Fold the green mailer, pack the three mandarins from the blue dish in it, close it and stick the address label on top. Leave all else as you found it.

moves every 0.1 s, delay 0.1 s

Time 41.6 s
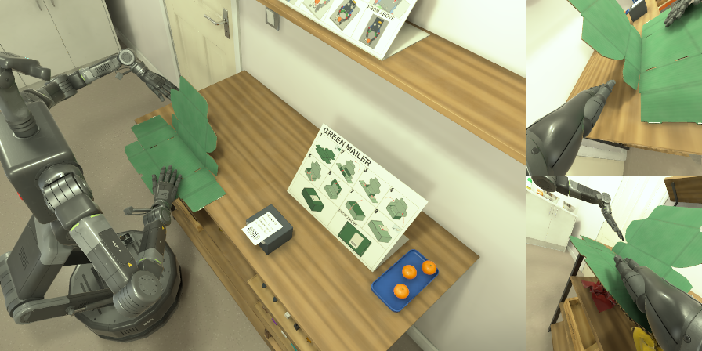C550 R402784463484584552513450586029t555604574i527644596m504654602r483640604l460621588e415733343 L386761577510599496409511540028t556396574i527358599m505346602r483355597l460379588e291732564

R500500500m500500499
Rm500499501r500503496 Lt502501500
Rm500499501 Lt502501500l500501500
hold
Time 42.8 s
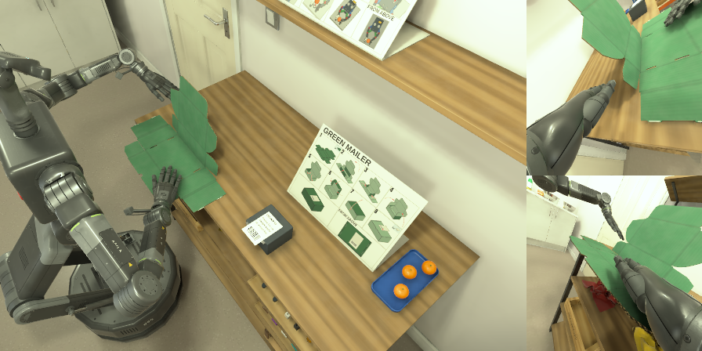C550 R402784463484584551513450586029t555604574i527644596m504653602r483641602l461621588e415733343 L386761577510599496409511540031t561400576i526359600m505348603r483356598l461380589e291732564

Lt457590541i496528518m499531515r504531520l508511510
Lt442573522m500526508r503521512l508512509
Lt457539506i499510504m500517504r502515506l505507505
Lt482520497m500509502r501507502l503503502
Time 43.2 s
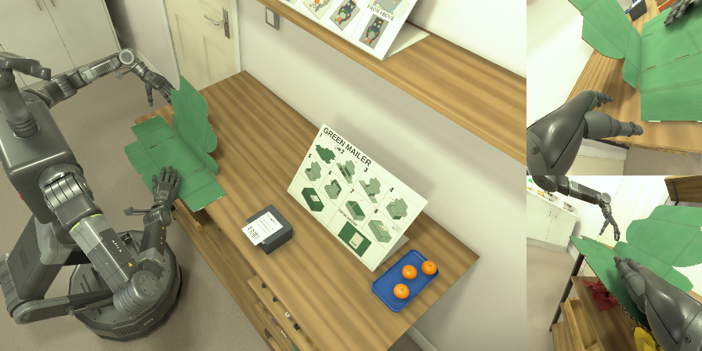C550 R402784463484584551513450586029t555604574i527644596m504653602r483641602l461621588e415733343 L386761577510599496409511540090t539493626i521391623m504385623r487386619l469392600e291732564

Lt491508498
hold
B497500500
Lt498500500 B486501501
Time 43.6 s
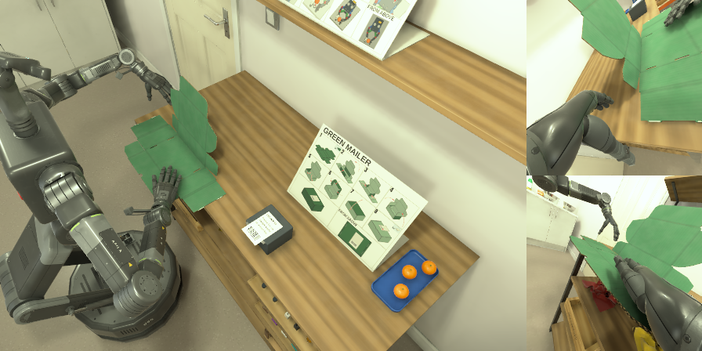C550 R402784463484584551513450586029t555604574i527644596m504653602r483641602l461621588e415733343 L386761577510599496409511540096t517512623i521394624m504394625r487392621l472396602e291732564

B470502501
B457502502
B452502502
B455503502
